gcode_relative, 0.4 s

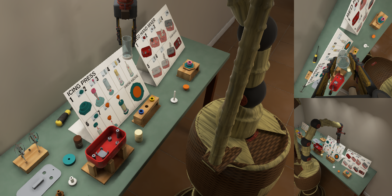R 574 128 1235, 1 1 -100, -62 -78 -1, 42. Base. Camera -315 750 1960, 54 -45 -71, -63 -77 1

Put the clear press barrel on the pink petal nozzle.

G91 G1 X-11.9 Y-111.3 Z-9.5 A-0.1 B-0.1 C-1.0 S33.9
